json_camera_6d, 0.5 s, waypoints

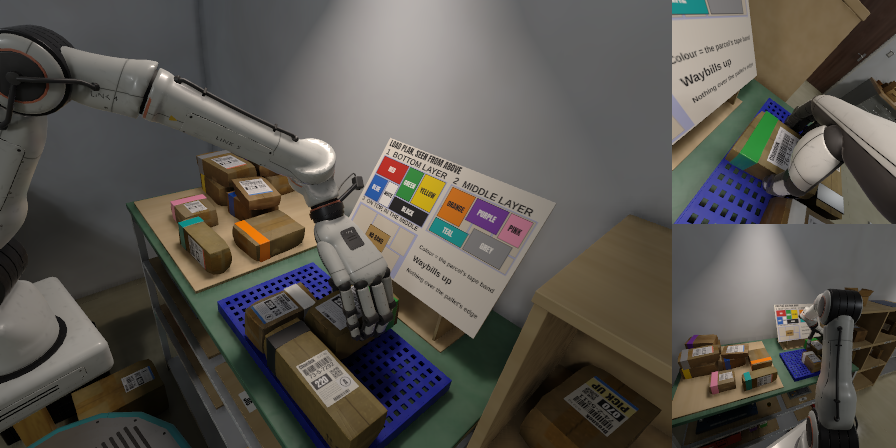R 41 166 733, -7 85 52, 65 43 -62, 93, tips 22 8 177, 30 122 178, 5 122 178, -18 122 173, -39 126 155. Base. Camera 625, 8 -86 -51
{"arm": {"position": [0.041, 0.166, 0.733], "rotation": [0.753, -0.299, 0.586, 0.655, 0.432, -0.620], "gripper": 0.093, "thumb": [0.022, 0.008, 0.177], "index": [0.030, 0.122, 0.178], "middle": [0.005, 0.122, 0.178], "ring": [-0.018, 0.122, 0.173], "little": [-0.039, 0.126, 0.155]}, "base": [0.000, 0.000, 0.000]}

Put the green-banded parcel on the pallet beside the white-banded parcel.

{"arm": {"position": [0.035, 0.187, 0.745], "rotation": [0.754, -0.300, 0.584, 0.654, 0.431, -0.622], "gripper": 0.095, "thumb": [0.022, 0.007, 0.177], "index": [0.030, 0.123, 0.178], "middle": [0.005, 0.123, 0.178], "ring": [-0.018, 0.124, 0.173], "little": [-0.039, 0.127, 0.155]}, "base": [0.000, 0.000, 0.000]}
